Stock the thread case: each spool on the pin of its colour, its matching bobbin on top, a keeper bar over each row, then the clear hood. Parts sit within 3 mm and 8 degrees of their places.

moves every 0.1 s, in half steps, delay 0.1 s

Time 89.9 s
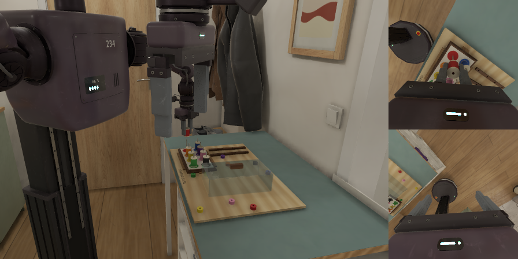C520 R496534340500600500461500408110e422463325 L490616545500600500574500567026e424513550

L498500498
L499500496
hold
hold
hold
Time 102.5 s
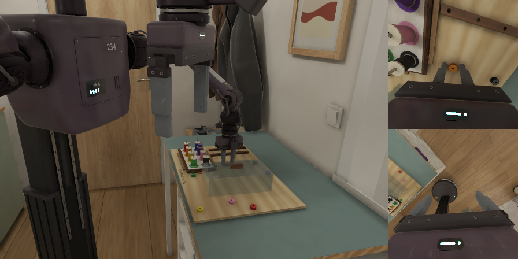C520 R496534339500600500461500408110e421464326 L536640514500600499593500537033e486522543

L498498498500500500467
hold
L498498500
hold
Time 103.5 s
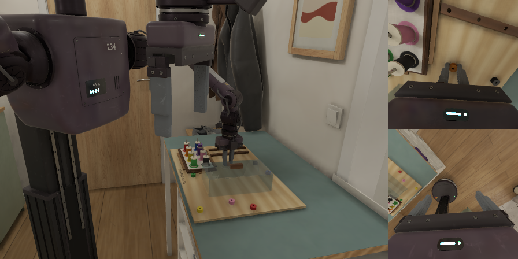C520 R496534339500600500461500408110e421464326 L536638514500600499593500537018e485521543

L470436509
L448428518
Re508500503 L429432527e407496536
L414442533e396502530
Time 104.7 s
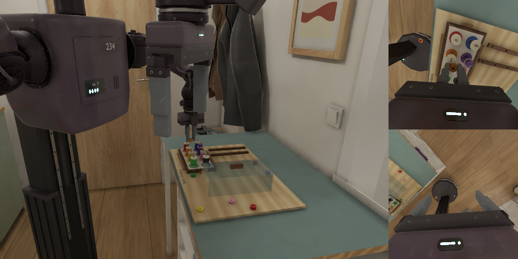C520 R495534339500600500461500408110e422463326 L493618531500600499593500537018e431515552

L491498503
hold
hold
hold
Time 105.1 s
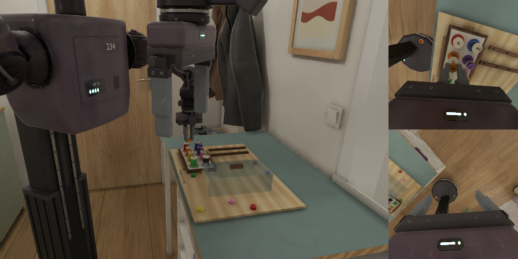C520 R496534339500600500461500408110e422463326 L493618532500600499593500537018e430515552

hold
hold
L498504500
L498510502
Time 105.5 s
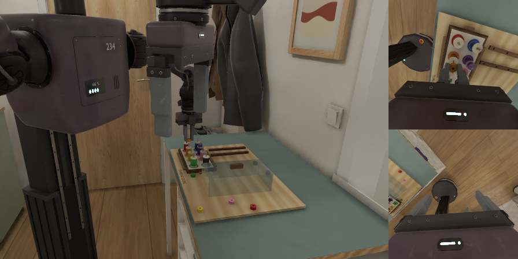C520 R496534339500600500461500408110e422463326 L493619532500600499593500537018e430515552

L498516500e504508501
L498520500502500498500e508512503
L498518500
L496516499500500500500
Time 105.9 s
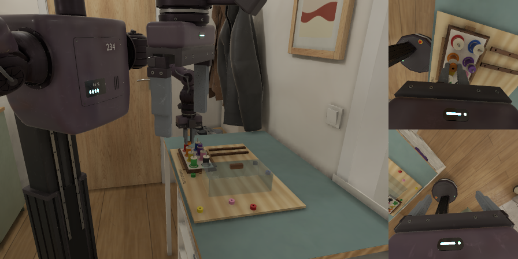C520 R496534340500600500461500408110e422464326 L493623532500600500593500537018e431516552

L498516500
L498514498500500500515
L498506498
hold
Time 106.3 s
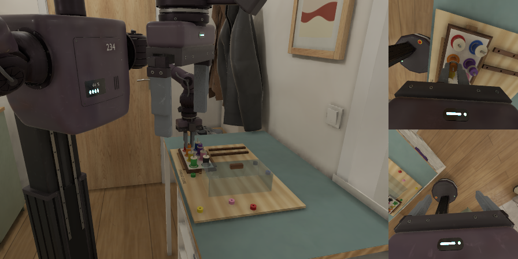C520 R496534339500600500461500408110e422464326 L493626532500600500593500537023e433517553

hold
hold
hold
L496476499
L496454497
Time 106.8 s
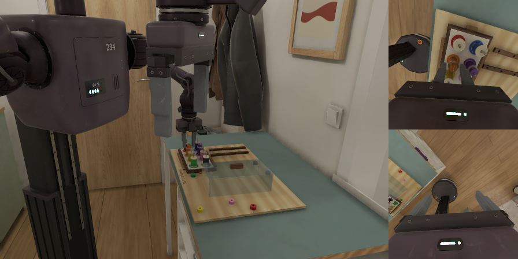C520 R496534340500600500461500408110e422464326 L493624532500600500593500538033e432516552

L498450488500502500500
L500456474500506500500e498500500
L506468448500512500500e516504503
L510480423500518500500e545506509
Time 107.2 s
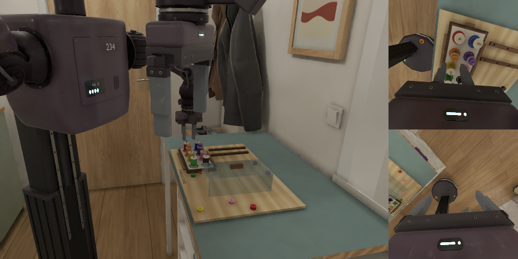C520 R495534339500600500461500408110e422464326 L493615526500600500594500533033e431515552

L511494407500522500500e567510511
L512506401500522500500e588514510
L510526400500522500500
L509544404500522500500
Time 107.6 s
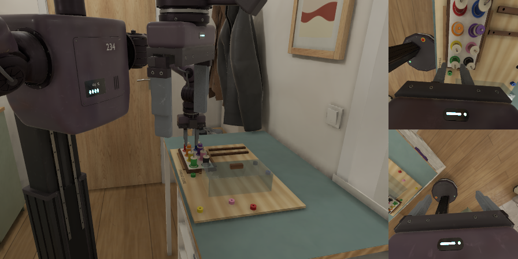C520 R496534339500600500461500408110e422463326 L496617504500600500599500517033e450518554

L507564418500520500500
L507574434498516500500
L501556458498510500500
L499528480
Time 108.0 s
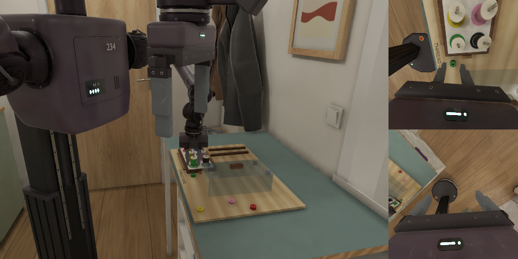C520 R496534339500600500461500408110e422464326 L498630490500600500600500505033e472519549

L497510493
hold
L498498500500502500500
hold
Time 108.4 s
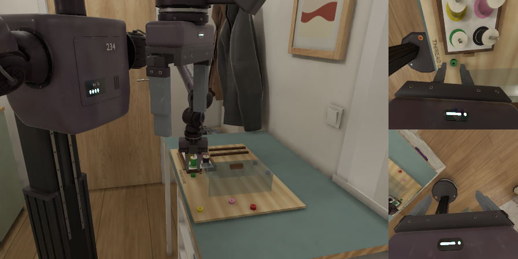C520 R495534340500600500461500408110e421463326 L498632489500600500600500504033e478520547

hold
hold
hold
L496510499
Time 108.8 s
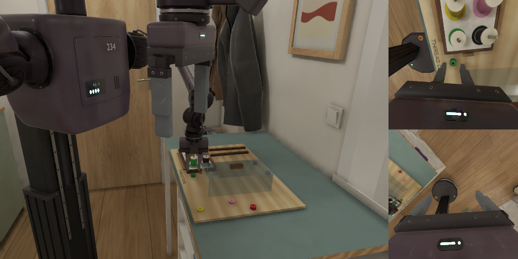C520 R496534339500600500461500408110e422464326 L498632489500600500600500503033e478520547

L496522499
L498526500
L500524500
L498518500
